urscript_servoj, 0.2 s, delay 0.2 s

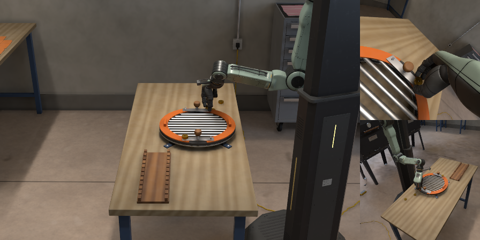R joints -68 0 101 -35 -90 71, 348 357 71, 0 0 -100, 99 -13 0, 28, tips 19 31 149, 31 77 150, 8 78 150, -13 51 67. Torso joints 803. Base. Camera -1755 1202 1140, 85 -28 -45, -32 -95 0
servoj([-1.1815, 0.0063, 1.7628, -0.6164, -1.5777, 1.2408])
rq_move(194)
set_thumb([0.019, 0.031, 0.149])
set_index([0.031, 0.077, 0.150])
set_middle([0.008, 0.078, 0.150])
set_ring([-0.013, 0.051, 0.067])
set_torso([0.803])
set_base([0.000, 0.000, 0.0000])

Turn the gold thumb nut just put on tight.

servoj([-1.1858, -0.0142, 1.7856, -0.6175, -1.5817, 1.2432])
rq_move(187)
set_thumb([0.019, 0.030, 0.149])
set_index([0.031, 0.080, 0.150])
set_middle([0.008, 0.080, 0.150])
set_ring([-0.013, 0.050, 0.075])
set_base([0.000, 0.000, -0.0002])
